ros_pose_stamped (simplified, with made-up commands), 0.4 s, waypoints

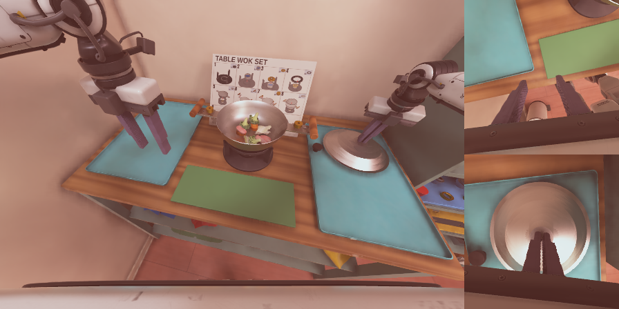R 581 -511 72, 15 -8 -99, -46 -89 0, 5. L 418 199 207, 0 0 -100, -29 -96 0, 58. Base. Head 0 50. Camera 147 0 493, 64 0 -77, 0 -100 0
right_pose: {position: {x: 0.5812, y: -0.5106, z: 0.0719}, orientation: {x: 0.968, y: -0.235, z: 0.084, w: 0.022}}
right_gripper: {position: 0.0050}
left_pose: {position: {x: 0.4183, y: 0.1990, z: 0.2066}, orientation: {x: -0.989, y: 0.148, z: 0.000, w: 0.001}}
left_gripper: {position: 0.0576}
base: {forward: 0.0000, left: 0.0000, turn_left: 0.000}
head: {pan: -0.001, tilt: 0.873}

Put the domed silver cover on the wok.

right_pose: {position: {x: 0.5810, y: -0.5107, z: 0.0929}, orientation: {x: 0.968, y: -0.235, z: 0.084, w: 0.022}}
right_gripper: {position: 0.0000}
base: {forward: 0.0000, left: -0.0001, turn_left: 0.000}
